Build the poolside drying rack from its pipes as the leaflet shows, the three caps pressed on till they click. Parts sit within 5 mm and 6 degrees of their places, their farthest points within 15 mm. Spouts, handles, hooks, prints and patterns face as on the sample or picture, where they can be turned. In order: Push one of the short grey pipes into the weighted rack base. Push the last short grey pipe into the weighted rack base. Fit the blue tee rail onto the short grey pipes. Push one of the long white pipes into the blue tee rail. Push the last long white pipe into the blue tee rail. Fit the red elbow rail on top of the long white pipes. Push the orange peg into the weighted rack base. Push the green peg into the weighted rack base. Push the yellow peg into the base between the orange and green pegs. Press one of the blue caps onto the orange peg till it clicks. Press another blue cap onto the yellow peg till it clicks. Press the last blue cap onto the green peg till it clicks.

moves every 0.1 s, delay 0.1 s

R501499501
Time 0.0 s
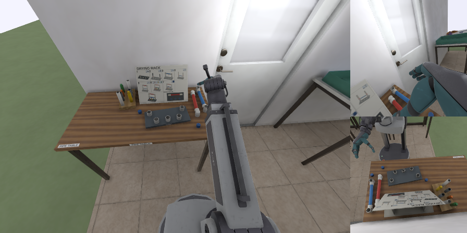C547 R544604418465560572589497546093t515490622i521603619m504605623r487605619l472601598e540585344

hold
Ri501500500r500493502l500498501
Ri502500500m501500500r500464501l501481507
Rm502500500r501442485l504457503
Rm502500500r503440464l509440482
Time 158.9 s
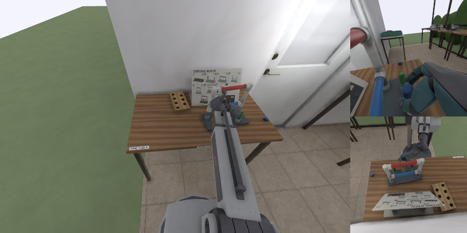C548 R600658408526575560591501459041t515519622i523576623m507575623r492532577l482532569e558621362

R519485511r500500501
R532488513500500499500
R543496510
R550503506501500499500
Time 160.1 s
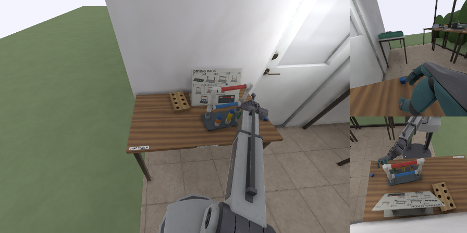C548 R652668412528574561591500459041t515519622i523576623m507575623r492532578l482532570e600630368

R541525496
R535521496
R525516497
R517510498
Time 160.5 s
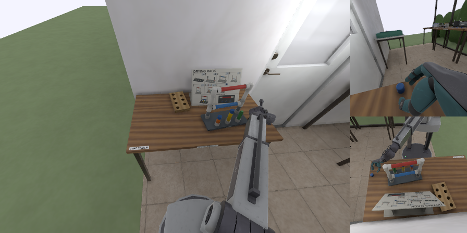C548 R669679411529573562591500458041t515519622i523576623m507575623r492532578l482532570e615639368

R509505499
hold
hold
hold
hold
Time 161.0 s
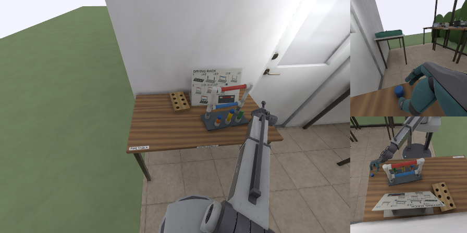C548 R672681411529573562591500458041t515519622i523576623m507575623r492532578l482532570e619642368

R506502507
R512505513
R515511516
R514515516t500501501i500497500m500498500
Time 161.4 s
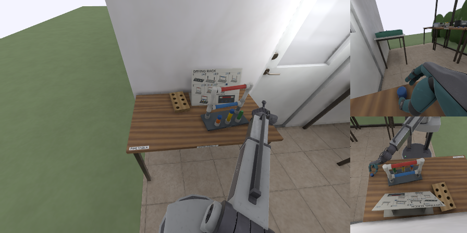C548 R675682414529573562591500458041t515519622i523576623m507575623r492532578l482532570e622643370

R510516511t500504501i500493500m500495500
R505514505t500505500m500495500
R501508501t500505500i500493500m500495500
Rt500505500i500493500m500495500
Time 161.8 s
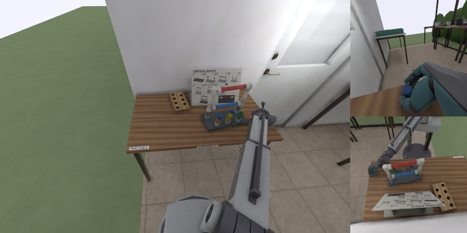C548 R679689418529573562591500458032t515523622i523569623m507571623r492532578l482532570e626649375

Rt499504500i500493499m500495500
Rt499505500i500493499m500495500
Rt500502499i500498500m500499500
Rt501509497i500497499m500497498r500499498l501500499
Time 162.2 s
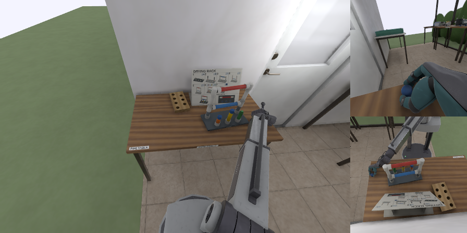C548 R679689418529573562591500458025t515525623i524563623m507566623r492532578l482532570e626649375

Rt502516495i499494499m499494497r500499496l501499497
Rt502518494i499491498m499492497l502499496
Rr500499496l502499496
Ri498490498m500491497r500499496l502500496
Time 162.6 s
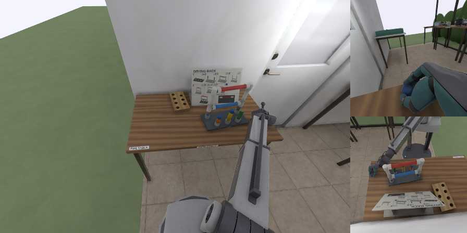C548 R679689418529573562591500458022t516527622i524564623m506566623r492531575l483531567e626649375

Rt501516495r500499496l501499496
Rr500499496l501499496
R500498500r500499496l501499496
R498491500r500499496
R495482500r500499496
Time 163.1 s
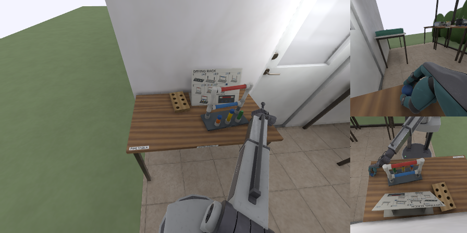C548 R679689418529573562591500458022t515527622i523563623m506566623r492529570l484530561e626649375

R482476498500498500500r500499496l500501499
R467473495500496500500
R457472493500493500500
R455472493500492500500r499500497l500501499
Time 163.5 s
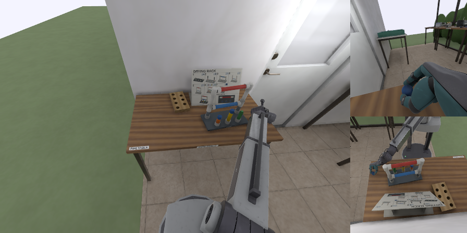C548 R671680417527573563592500460022t515527622i523563623m506566623r492528567l483530558e619641372

R454472494500491500500
R453473494500491500500
R452472493500491500500
R454474493500492501500r500501498
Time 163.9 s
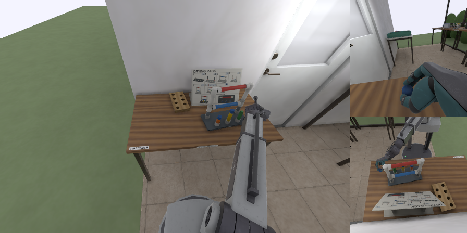C548 R651668413519573566596499472022t515527622i523563623m506566623r492528565l483531557e604631363

R458477494500493501500
R462481496500495500500
R471485498500497500500
R481491499500498500500
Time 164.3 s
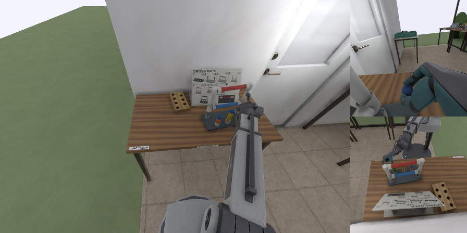C548 R632658410513573567598500482022t515527622i523563623m506566623r492529564l483531557e590623356

R492495500
R498498500
hold
hold
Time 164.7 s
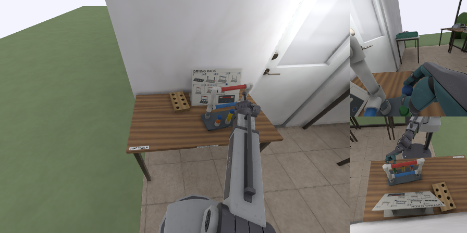C548 R627656410512573567599500483022t515527622i523563623m506566623r492529564l483531557e586621355

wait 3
R494500503t503528489i498485496m499486494r500501499l501500502
R488501505500500501500t506541479i497477492m499478490
R486502505t506544475i496475491m499477488l501500501
R487503505500500501500t507545474i494475490m499475487r499500498
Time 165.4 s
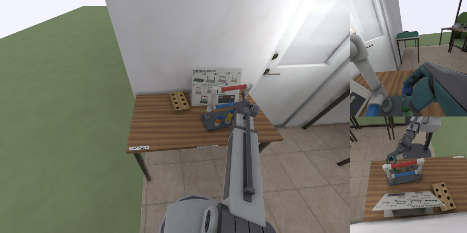C548 R624656411511573567599500483020t515528622i525561623m506565622r492529565l483531557e584621356

R491505504t507545474m498473487
R496506502500500501500
R499508501
R500509501
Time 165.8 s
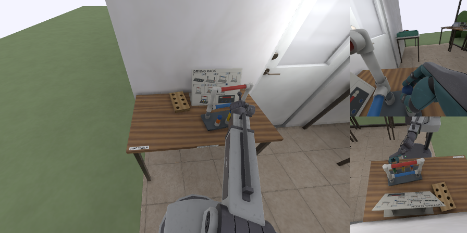C548 R621658412511573567599501483018t516528622i526559622m505565623r492529564l483531557e581622357

R500509501
R500508500
R500508500
R500511501
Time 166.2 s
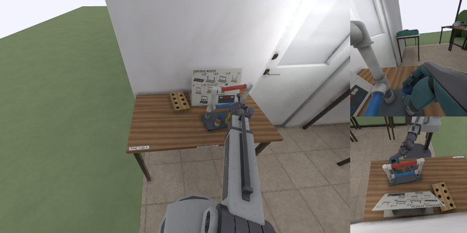C548 R620662412511573568599501483018t517529622i526558622m505565623r492529564l483531557e581625357

R501513501499500501500
R501514501
R500514502t504545473m500475487
hold
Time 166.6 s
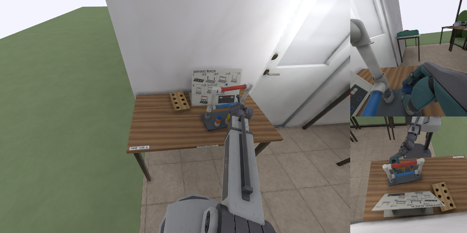C547 R621660414511572568599501484018t519529622i527560622m505565623r492529564l483531557e581624358

hold
hold
R501509502t501525490i495488497m501487495r500500499l501500500
R501504502t499500500i500499500m501500500r500501500l501500500
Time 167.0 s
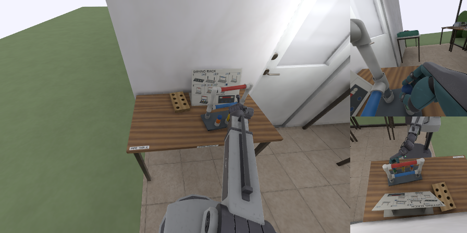C547 R621660414511572568599500484018t519529622i527560622m504565623r492529564l483531557e581624359

R501503502t500499500i500501500m500501500r499500500l500500501
R500502502r499500500l500500501
Rt500500499i499501500m499500499r500500499
R501500501m499500499r500500499l501500500
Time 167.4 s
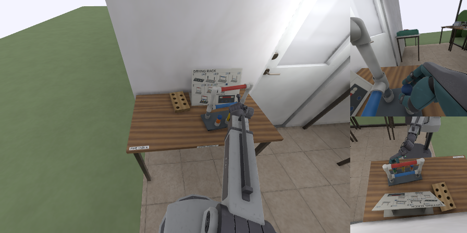C548 R620663412510573567599501483023t519526622i528562623m505567623r492529565l482531557e581626357

Rt500497500i499504501m499504500r501500500l501500501
Rt497495500i499508500m501509500r500500505l500501504
Rt496493500i497515499m502512500r500499506l500501506
Rt497494500i497512499m502510500r499501509l500501510
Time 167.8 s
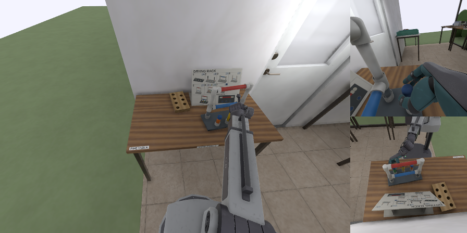C548 R621663412510573567599502483033t518523622i527568624m505574623r492529568l482531559e581626357

Rt498497500i498506499m501504500l500500506
R500499501t499500500i499500500m501500500r499502505l500501504
Rm500498500l500501502
Rm500497500r500501502l500501502
Rm500497500l500500502
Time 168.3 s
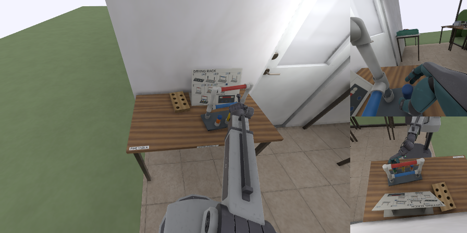C548 R620663412510573567599502483044t515519622i524576623m506579623r491531576l482532567e581626357

Rm500497500
Rl500500502
R500498500
R501494502500497500500
R501491504500494500500l500500501
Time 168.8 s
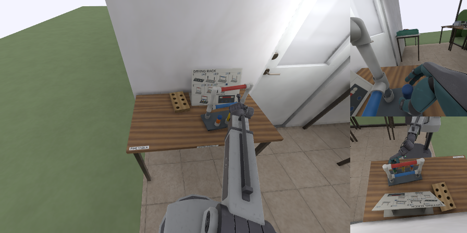C548 R620662412510573567599502483041t515519622i524576623m506575623r491531578l482532570e581625357

R501490506500489500500
R501490506500486500500
R500491504500483500500
R499493503500482500500
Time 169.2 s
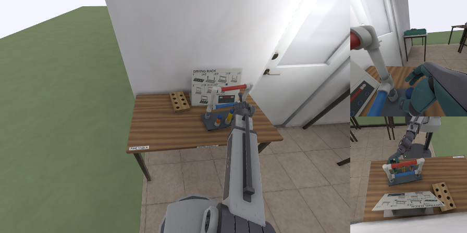C548 R620659414500574568600502498041t515519622i524576623m506575623r491531578l482532570e585622355

R499494502501481500500
R499494501501481500500
R498495500500481499500
R498497499500482499500
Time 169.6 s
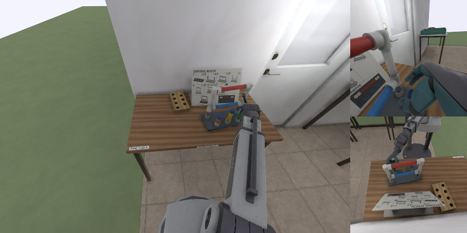C548 R619656415482573565597502525041t515519622i524576623m506575623r491531578l482532570e592620350

R497498499500481500500
R497498499500481500500
R497498500501481500500
R496499500501481500500
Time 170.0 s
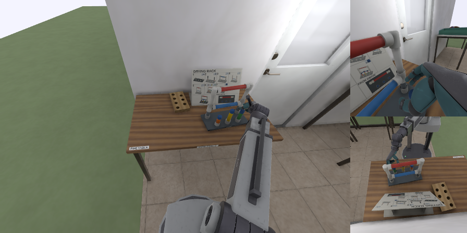C548 R617655414465574558586501550041t515519622i524576623m506575623r491531578l482532570e600620347

R496500499500481500500
R495500499500481500500
R495500499500481500500
R495501500500481500500
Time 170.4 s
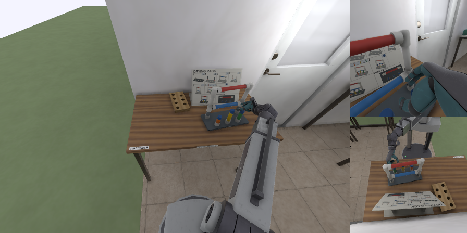C548 R614655413451573547569501572041t515519622i524576623m506575623r491531578l482532570e609620347

R494502500500481500500
R492502500500481500500
R492503499500482500500
R491503499500482500500
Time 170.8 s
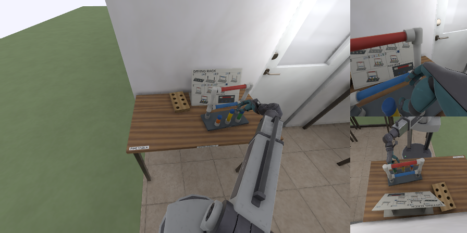C548 R611656412440574531546500589041t515519622i524576623m506575623r491531578l482532570e617620350

R491503500500483500500
R492504500500485500500
R494505500500489501500
R497506500500493501500
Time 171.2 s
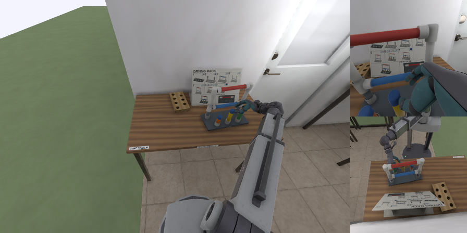C548 R607658411434574516523500597041t515519622i524576623m506575623r491531578l482532570e622622355

R499509500500497500500
R500511500
R500513500
R499515501
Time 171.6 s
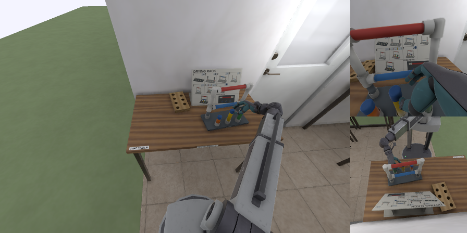C548 R606660411434574512517499599041t515519622i524576623m506575623r491531578l483532570e624624357

R498514502l499501502
hold
R497512501l497501503
Rl496501504
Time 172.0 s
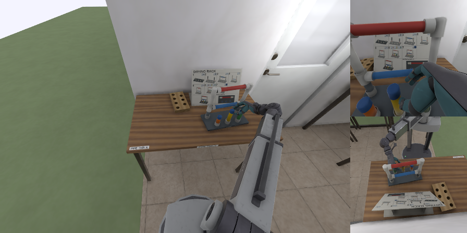C547 R607659413437576512517498599041t515519622i524576623m506575623r491531579l486532568e624622359

Rl495501504
R497509501l495501505
R497499501r500500498l494501505
R498488500l494502505
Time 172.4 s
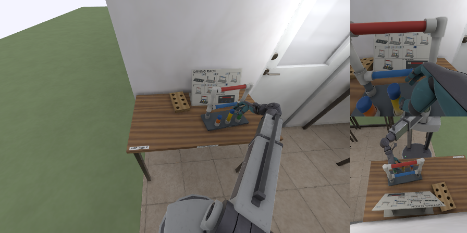C548 R607662412437577512517498599041t515519622i524576623m506575623r491532579l485532569e623625357

R499482497l496502504
R502480491r500500499l499500501
R504478482l502500499
R506475474t500498500i500502500m500503500
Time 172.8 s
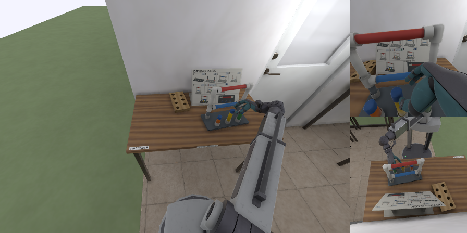C548 R606656409434574511517500599041t515519622i524576623m506575623r491532577l479533573e624620355

R508471468t500494500i500506500m500506500r500500501l502500498
R508469466t500491500i500509500m500509500l501499499
R508472469l501499499
R506477474l501500499
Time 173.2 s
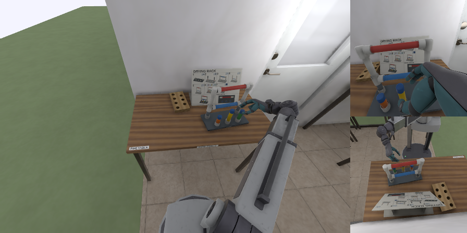C548 R609644396433574512517500599052t515514622i524581623m506581623r491532578l481533571e625611343

R504483482
R503489488l501500500
R502495494
hold
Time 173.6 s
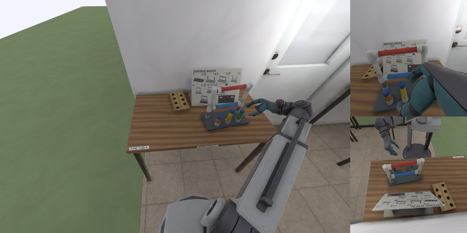C548 R611636387433573512517500598059t515510622i524585623m506585623r491532578l481532571e627604335

hold
hold
hold
R500499501
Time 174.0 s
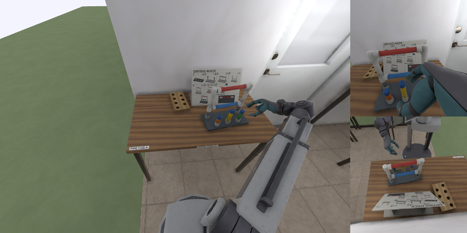C548 R611636386433573511517500599059t515510622i524585623m506585623r491532579l481532571e627604334

hold
hold
hold
hold
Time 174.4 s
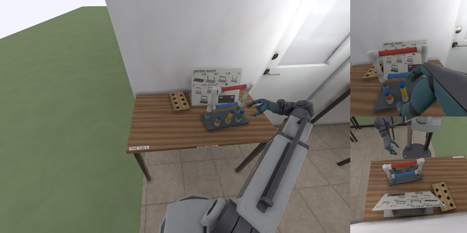C548 R611636386433573511517500599059t515510622i524585623m506585623r491532579l481532571e627604335

done
